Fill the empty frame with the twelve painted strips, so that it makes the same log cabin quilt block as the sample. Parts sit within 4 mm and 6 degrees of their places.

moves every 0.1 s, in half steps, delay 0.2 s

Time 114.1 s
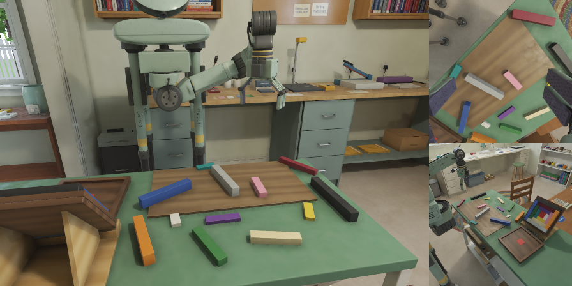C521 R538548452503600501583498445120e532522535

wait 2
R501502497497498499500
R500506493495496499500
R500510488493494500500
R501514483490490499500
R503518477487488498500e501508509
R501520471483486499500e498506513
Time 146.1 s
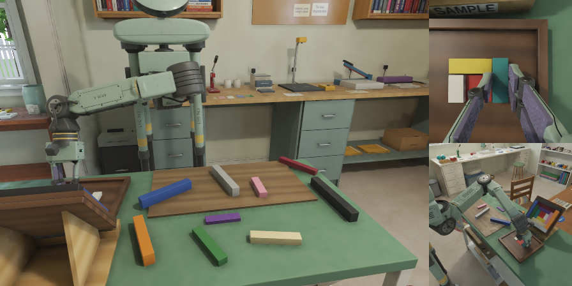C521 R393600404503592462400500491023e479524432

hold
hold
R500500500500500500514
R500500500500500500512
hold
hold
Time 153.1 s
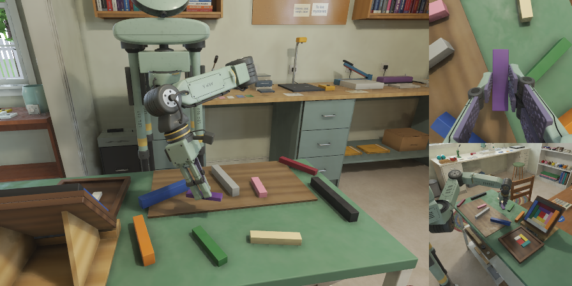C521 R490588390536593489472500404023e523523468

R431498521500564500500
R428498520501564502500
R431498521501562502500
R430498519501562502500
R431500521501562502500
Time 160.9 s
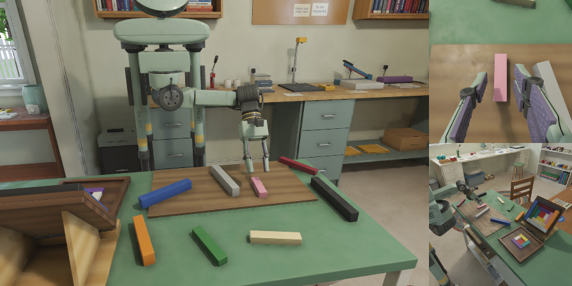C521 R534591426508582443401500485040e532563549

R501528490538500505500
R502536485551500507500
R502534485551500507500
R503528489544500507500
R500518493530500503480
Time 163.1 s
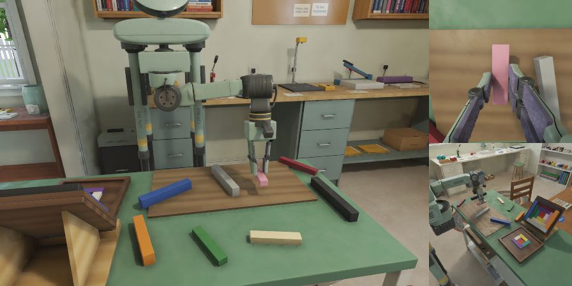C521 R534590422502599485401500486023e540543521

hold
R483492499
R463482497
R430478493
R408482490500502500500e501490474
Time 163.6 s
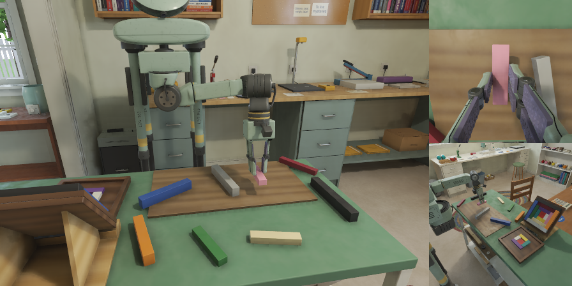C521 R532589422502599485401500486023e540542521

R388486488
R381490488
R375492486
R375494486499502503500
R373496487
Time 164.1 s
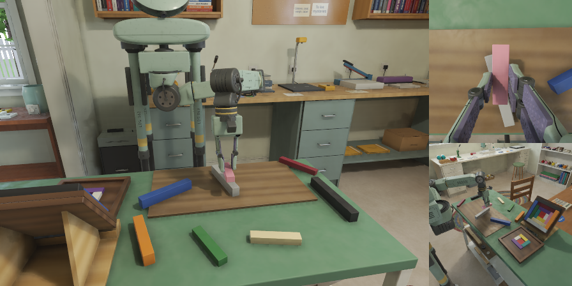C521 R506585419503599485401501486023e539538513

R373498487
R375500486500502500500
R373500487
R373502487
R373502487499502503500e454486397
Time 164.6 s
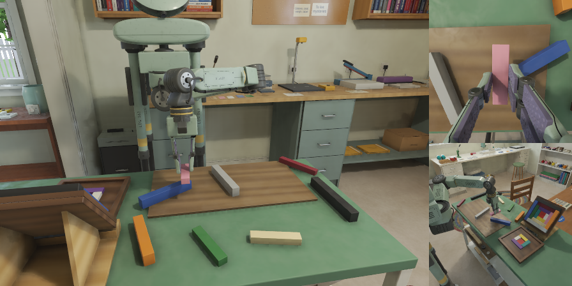C521 R474584416503599485401501488023e536531493

R375504486
R373508487
R373510487498502501500
R378512487
R391516489
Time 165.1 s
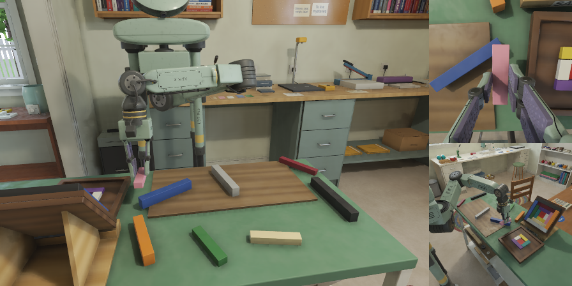C521 R442586413502599485401500488023e523526466

R409520492
R436522494
R460522496
R484512496
R495504499
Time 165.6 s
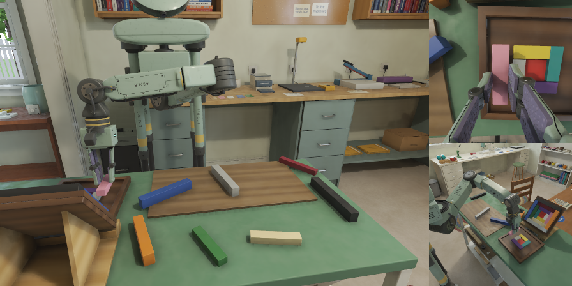C521 R418590410502599484401500489023e504523446

R500500500500502500500
hold
hold
R501514502
R501526502
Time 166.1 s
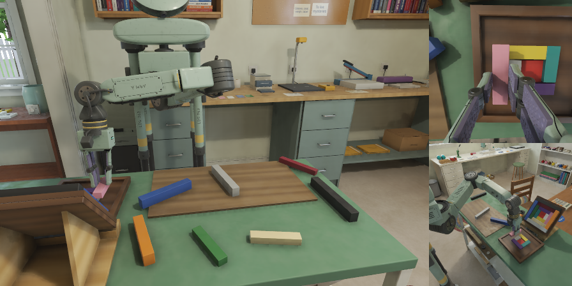C521 R417592410501599484400500490023e502524445

R498532501
R498530501
R497522499
R497514499
hold
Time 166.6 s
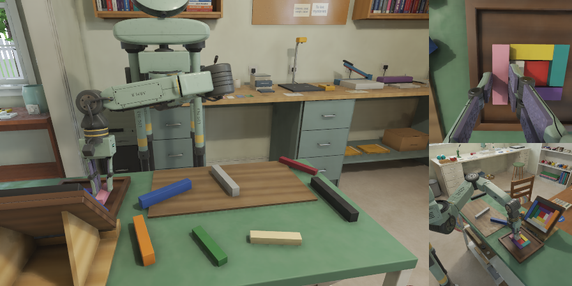C521 R416598410502599484400500490023e502527444

R500502500
hold
hold
R500500500500500500514
R500500500500500500512
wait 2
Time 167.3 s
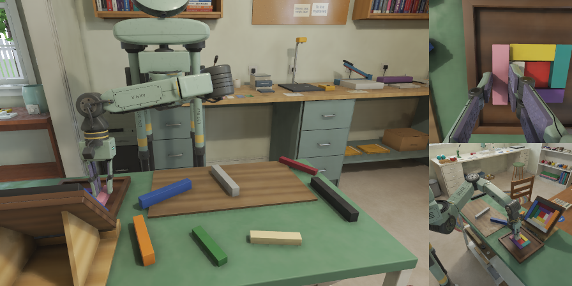C521 R416599410501599484401500490024e502527443

hold
hold
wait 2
R500480500
R506460499498498501500
R532448488493488500500e523478526
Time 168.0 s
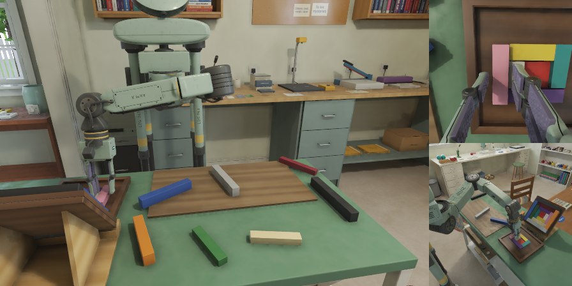C521 R416599410501599484400500490036e502527443

R563450474486478497504e536474541
R591462464481468495500e548476553
R605474458477462493500e556504550
R613484455476460491500e554516547
R615490454478460490500
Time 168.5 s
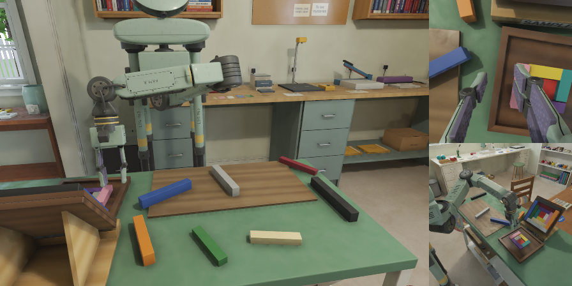C521 R430588405507596474404500473040e509522451

R619492454479458489500
R618492455484458489500
R615496454486460488500
R618498455486458488500
R614500457488460488500
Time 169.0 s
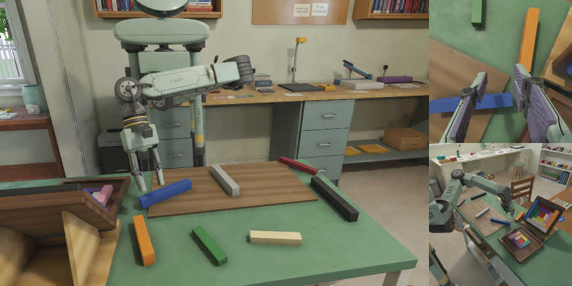C521 R460585393527590464420500440040e519522463

R619500457491458489500
R616504456491458489500
R616504456494458490500
R613506458495460491500
R617508458495460491500
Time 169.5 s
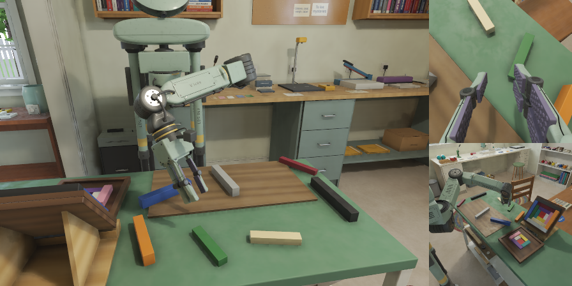C521 R490585382547583470446500416040e521521467

R614512457498460492500
R611512456499460494500
R597514463498464497500
R582518470498472497500
R558518477499480498500
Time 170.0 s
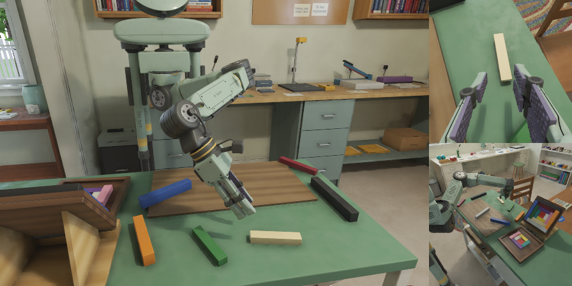C521 R520587371559580488480500402040e519525461

R537518485499488498500
R514512492499494498500
R503506498
hold
hold
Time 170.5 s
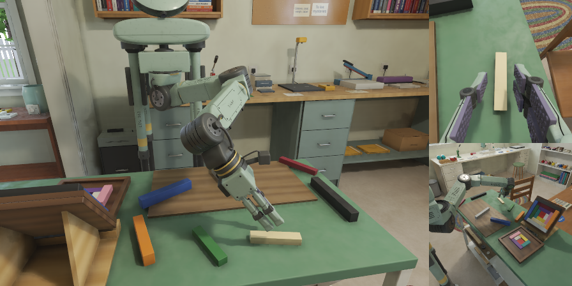C521 R531591367561579497494500400040e517531456

R506516499502500522500
R511532498503500545500
R516542500503500556500
R513544499503502556500
R513536499503500547500
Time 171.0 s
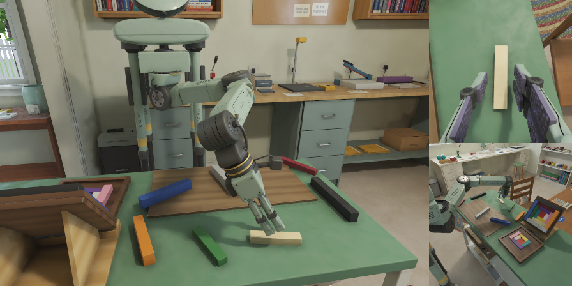C521 R532595367545589498494501400040e519534457

R509526499502500534480
R504514500500500519500
hold
hold
hold
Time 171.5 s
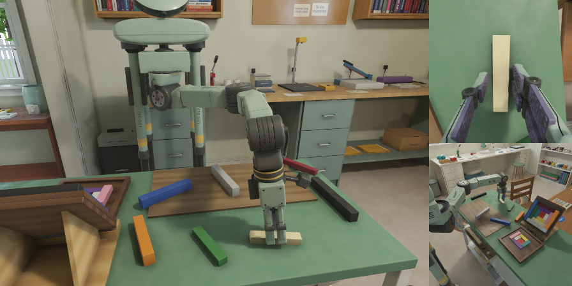C521 R535603367515599499494500400032e521543458

R502500499
hold
R500500500500500500494
hold
hold
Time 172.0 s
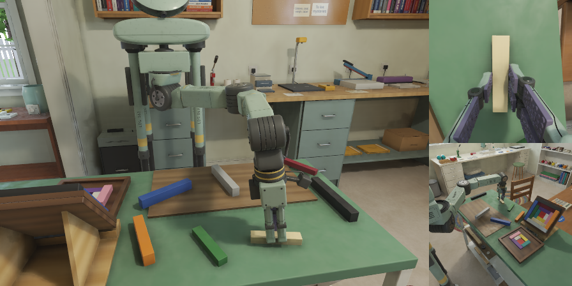C521 R535603367515599499494500400024e521543458

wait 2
R500478500
R500456500
R500436500
R500438500
R500460500
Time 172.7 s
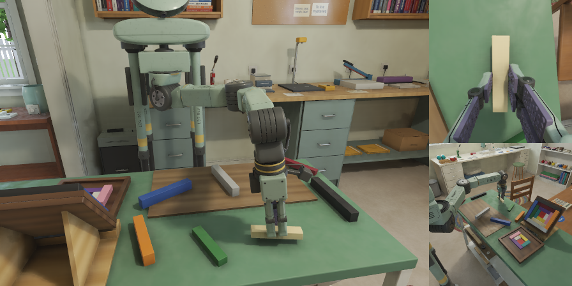C521 R535597367515599499494500400024e521541458

hold
hold
hold
R488492512500510500500
R473484528500522500500
R454480544500536500500
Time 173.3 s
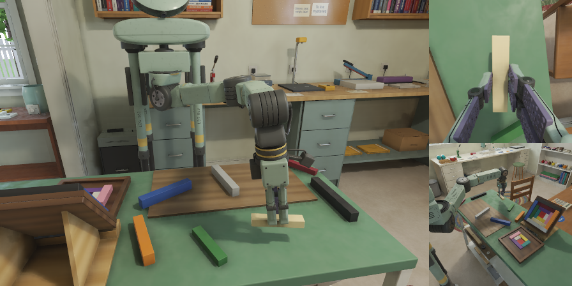C521 R535590367515599499494500400024e520537458

R438484556500546500500
R426488563501556502500
R418488565501562502500e533498562
R414490563503564501500e525504550
R414494559503562501500e519506540
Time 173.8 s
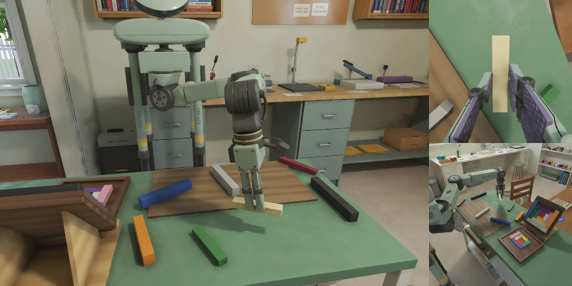C521 R522586378515599493462499408024e528533471

R413496552504562502500e514504531
R409498547502564503500
R409498543501564502500
R409498538501564502500
R407498532501564502500
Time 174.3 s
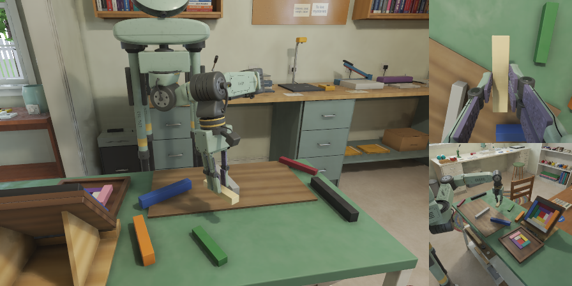C521 R500584393509599487418500442024e533534482

R405500529501564502500
R404502523501564502500
R404500518501564502500
R403502514501564502500
R403502509501564502500
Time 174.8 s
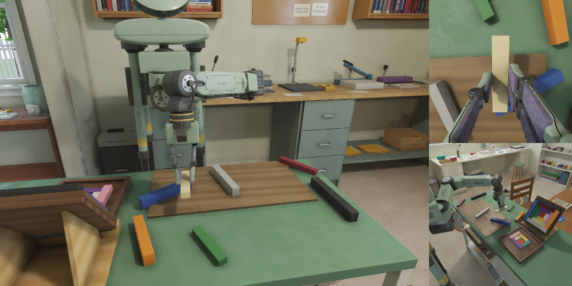C521 R477584401501599484400500495024e533535480

R400502504500564500500
R400502500500564500500
R399504495500562500500
R403506490501562502500e452518428
R400508485501562502500e447520427
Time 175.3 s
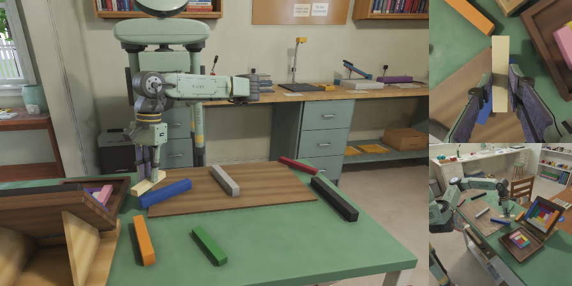C521 R451584403493599487413500550024e526537466

R397508480500564500500e436514424
R398510475498562501500e428512427
R398512470498562501500e422516428
R407516469498554501500
R418518472498548501500
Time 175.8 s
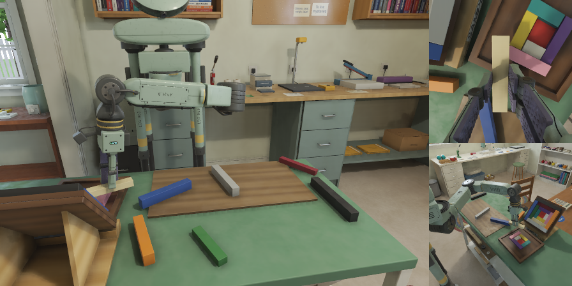C521 R425586399487599494453499589024e511541447

R443520478498534501500
R466518486498520501500
R484512493498510501500
R496504498
hold
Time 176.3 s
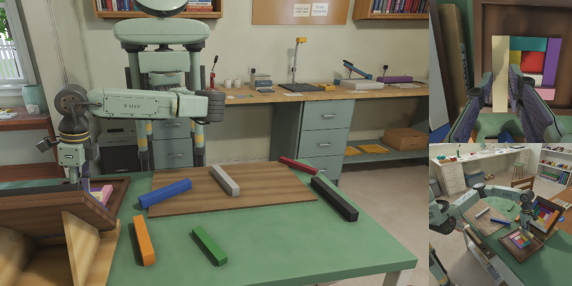C521 R407591392485599499488500599024e495544435

hold
R500514500
R500526500
R501532502
R501530502
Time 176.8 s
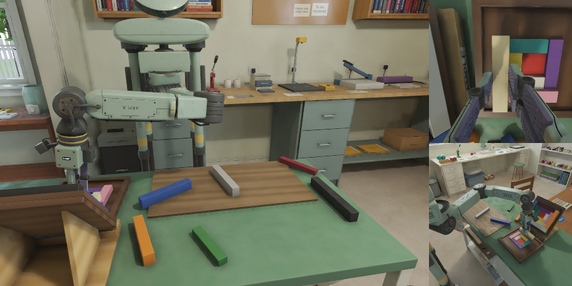C521 R407592392485599498490500600024e495545435

R499522503
R499514503
R499508503
hold
R500500500
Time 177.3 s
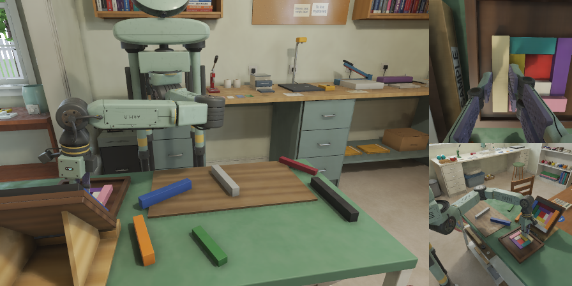C521 R407599393485599499490500600024e496548435

hold
R502500499500500500514
R500500500500500500512
R500500500
hold
hold
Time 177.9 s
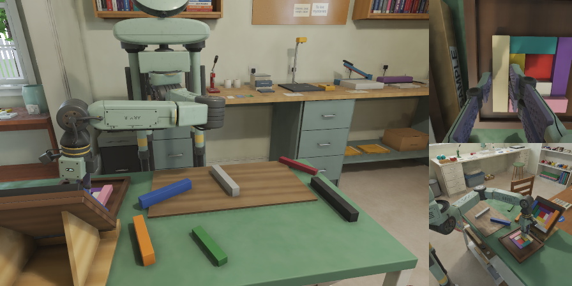C521 R407599393485599499490500599030e496548435

hold
R500478500
R505458501501498502500
R529446506498484508500
R557450513498466515504
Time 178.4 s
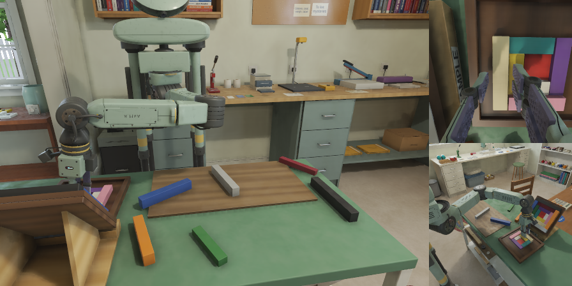C521 R407597393485599498490500599036e496548435

R580460517496452521500
R588474515495448522500
R591486508492444521500
R594490504489442521500e583528595
R591492499489444516500e571526591
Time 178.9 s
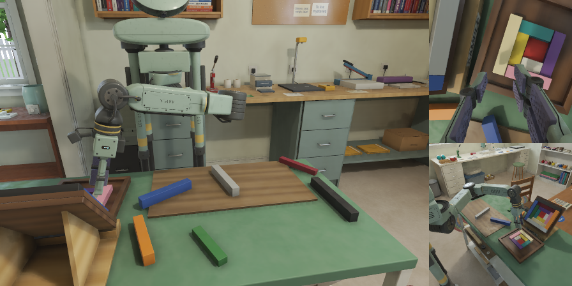C521 R424587396473595487456500590040e513546448

R591494492488444514500e556520585
R590494486488444512500e547514579
R587500483487442510500
R585498475487442505500
R586502469489442504500
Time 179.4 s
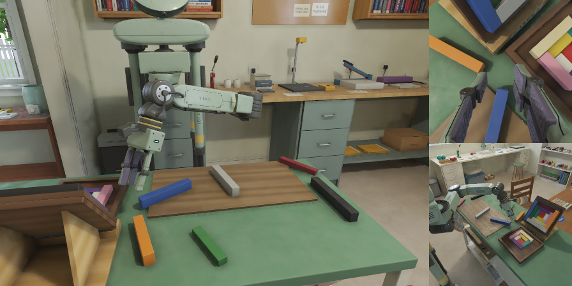C521 R448585394473588462418499557040e531552472

R586502465488442503500
R586504458489440502500
R583506452491440501500
R582508446492438498500
R581510440493440497500e487496463
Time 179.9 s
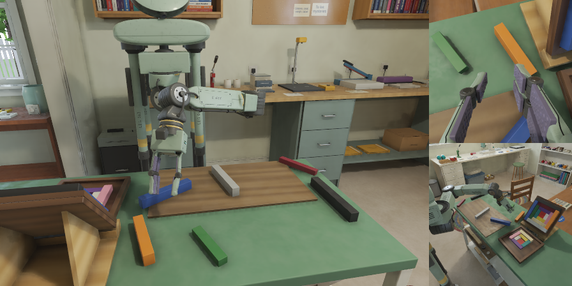C521 R470585385495583444400499507040e535553483

R576510436493440497500
R568514438496446498500
R557516443498454497500
R540518457499466498500
R525518471499478498500
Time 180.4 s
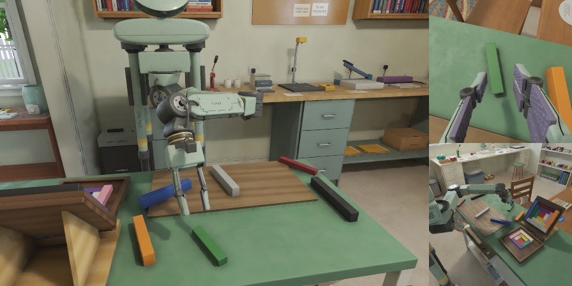C521 R489588370525580446410499457040e531552474

R511512487
hold
R499500498500500500500
hold
hold
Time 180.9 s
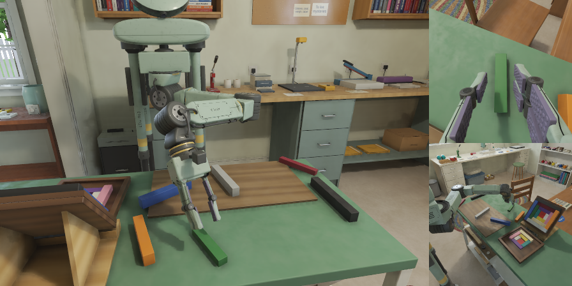C521 R494591365533580449416500446040e528552468

R499516498
R501532497503500501500
R502544496
R503546493
R502538496501500502500
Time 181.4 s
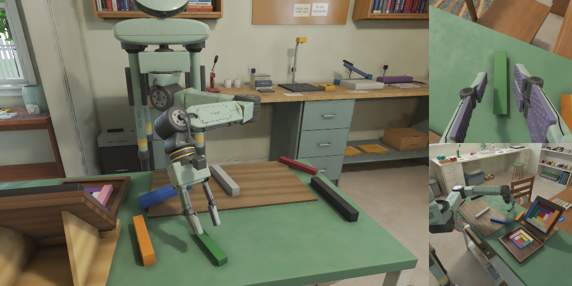C521 R494595364533580450416500445040e528554467

R502526496501500502480
R502514499
R501506497
hold
hold
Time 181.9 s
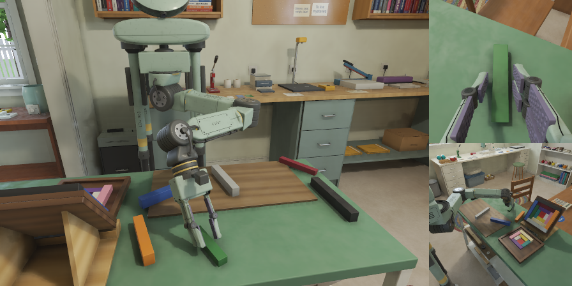C521 R495603364532581451416500445033e528558467

hold
R500478500
R500456500500500500494
R500438500
R500438500
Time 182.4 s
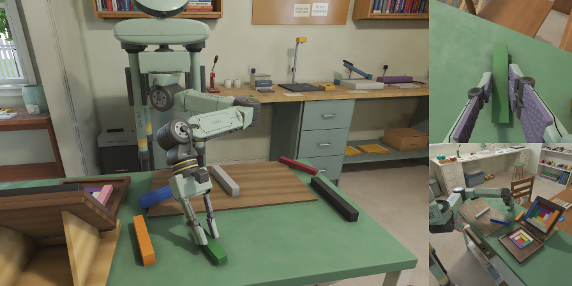C521 R495600363532581451416500445024e528557467

R500458500
hold
hold
hold
hold
hold
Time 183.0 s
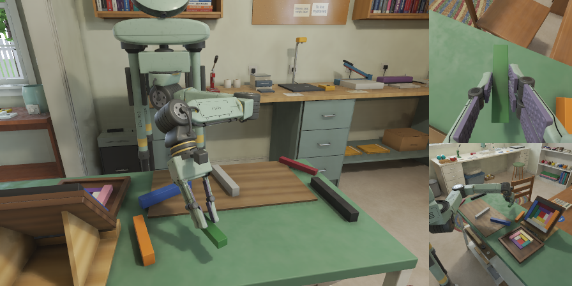C521 R495590363532581451416500445023e527551466

R492492514500502500500
R480482533500504500500
R462478558500506500500
R448482573500508500500
R434488584502510499500
R423490590503512501500
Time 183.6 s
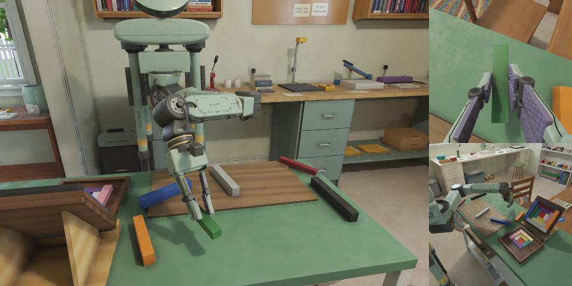C521 R491587369531581450415500448023e529550469

R415492588503514501500
R409494585503514501500
R405496575502514499500
R398496568500514500500e478464464
R393498559501514502500e466448451
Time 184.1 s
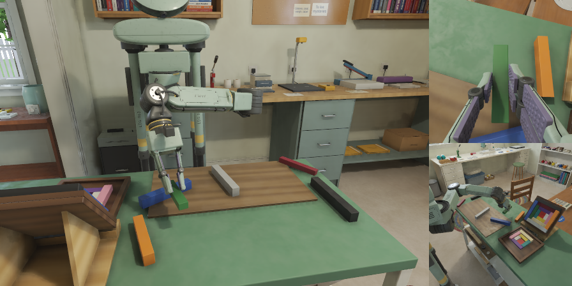C521 R471585391525581447410500457023e531549473

R387500553503514501500e454450434
R382502545503514501500e437436426
R381504534501514502500e425442421
R379502524501514502500e412464415
R377506516501516502500
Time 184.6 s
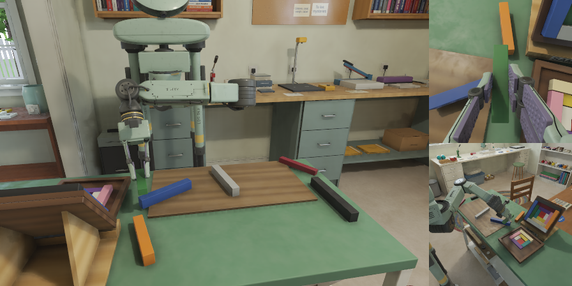C521 R444584406519581444405500468023e521537459

R378506506500514500500
R378508499500514500500
R378510491500514500500
R384512486501514502500
R393516480499512503500
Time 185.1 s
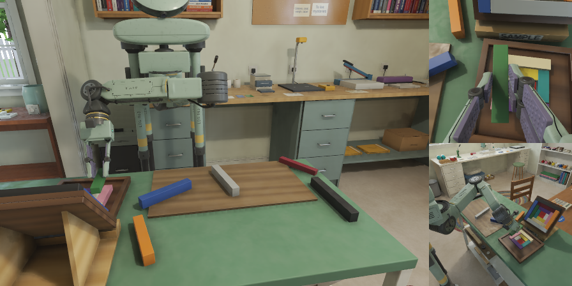C521 R412586409512581443402500480023e495531437

R412518481498510501500
R440520485
R463520489500504500500
R485512495
R495504499
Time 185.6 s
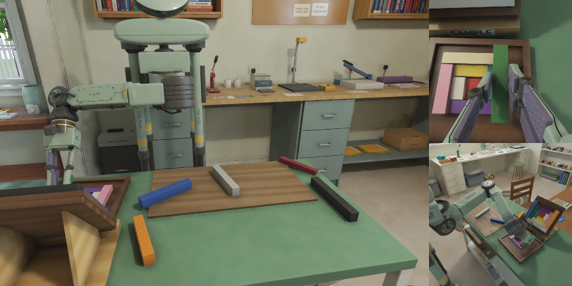C521 R388590405507581442401500488023e473533427

hold
hold
R502514499
R502528499
R503534501
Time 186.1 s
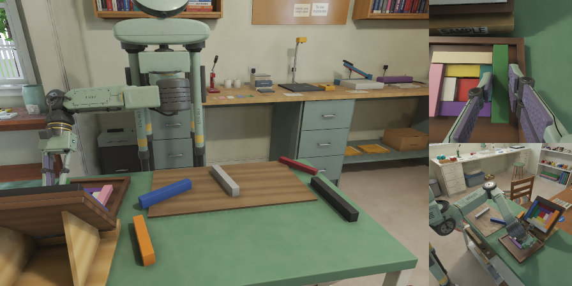C521 R386592405506581442401500489023e471534427

R503530501
R503522501501502502500
R503514501
R503506501
R501502502
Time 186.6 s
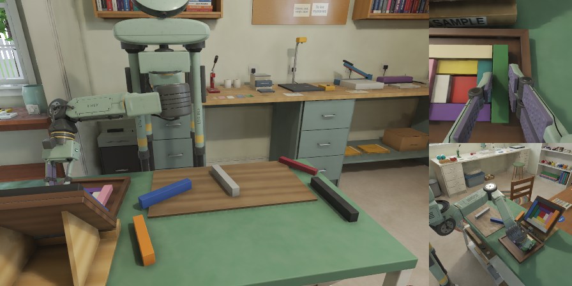C521 R386599404506581442400500490023e471537426

hold
hold
R500500500500500500515
R500500500500500500512
hold
hold
